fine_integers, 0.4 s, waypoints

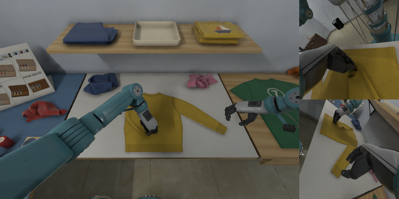R 440 -376 123, 0 0 -100, 55 83 0, 36, tips 15 21 124, 21 72 125, 4 73 125. L 429 3 37, 0 0 -100, 67 74 0, 0, tips 16 -40 125, 22 -52 126, 4 -49 124. Base. Head 0 50. Camera 119 0 644, 65 0 -76, 0 -100 0
43993,-37602,12340,9084,30047,67,3617,1500,2146,12419,2109,7243,12510,414,7283,12535,42920,319,3679,11283,29270,-38,0,1568,-4044,12490,2194,-5243,12611,367,-4904,12444,0,0,0,-6,8669

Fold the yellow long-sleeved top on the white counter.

43993,-37618,12377,9083,30047,73,3604,1495,2100,12392,2107,7258,12517,413,7350,12524,42770,157,2890,11846,29077,58,0,2054,-7923,10327,1814,-2631,11199,502,-3881,11828,39,-37,2,-12,8644
